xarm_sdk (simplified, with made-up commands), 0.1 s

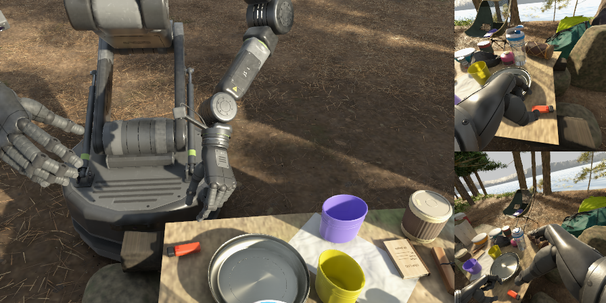R 501 4 360, -6 77 -64, 97 20 15, 96, tips 15 -12 123, 21 106 124, 4 106 125, -13 107 122, -28 104 102. L 409 177 113, 28 -46 -84, -90 -43 -6, 25, tips 15 -19 124, 15 -74 125, 6 -43 75, -10 -40 66, -21 -39 60. Camera 973 198 707, -78 6 -62, 7 100 1
right.set_servo_cartesian([501.1, 3.6, 359.9, 166.8, -49.2, 112.0])
right.set_gripper_position(850)
right.move_thumb(14.9, -12.0, 123.1)
right.move_index(21.1, 105.6, 124.2)
right.move_middle(3.9, 106.3, 125.3)
right.move_ring(-12.6, 106.7, 121.6)
right.move_little(-28.1, 104.3, 102.2)
left.set_servo_cartesian([408.5, 177.4, 112.6, -175.9, -32.4, -66.9])
left.set_gripper_position(217)
left.move_thumb(14.8, -19.2, 123.9)
left.move_index(15.2, -74.1, 125.2)
left.move_middle(6.0, -43.3, 74.6)
left.move_ring(-10.1, -40.0, 66.2)
left.move_little(-20.8, -39.0, 59.6)

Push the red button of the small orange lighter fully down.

right.set_servo_cartesian([501.0, 3.7, 359.9, 166.8, -49.3, 112.0])
left.set_servo_cartesian([412.4, 164.2, 81.1, -177.2, -29.8, -74.2])
left.set_gripper_position(216)
left.move_thumb(14.7, -19.5, 123.9)
left.move_index(14.7, -73.7, 124.9)
left.move_middle(6.0, -43.4, 75.1)
left.move_ring(-10.2, -40.1, 66.7)
left.move_little(-20.3, -39.0, 59.7)
